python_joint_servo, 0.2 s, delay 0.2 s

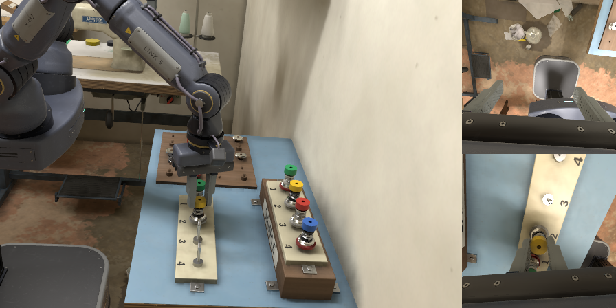R joints 17 37 -15 79 -11 56 50, 495 -448 917, 0 0 -100, -95 -30 0, 24. L joints -21 1 -4 105 -19 80 21, 356 206 1123, 0 0 -100, 0 -100 0, 110. Torso joints 531. Base. Camera 430 -1270 1451, 13 88 -46, 99 -9 11
right.servo_j([0.291, 0.641, -0.258, 1.384, -0.186, 0.971, 0.874])
right.gripper.move(0.024)
left.servo_j([-0.360, 0.020, -0.076, 1.833, -0.340, 1.401, 0.361])
left.gripper.move(0.110)
torso.move(0.531)
base.move(0.000, 0.000, 0.000)

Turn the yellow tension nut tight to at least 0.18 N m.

right.servo_j([0.288, 0.642, -0.261, 1.381, -0.184, 0.973, 0.884])
right.gripper.move(0.046)
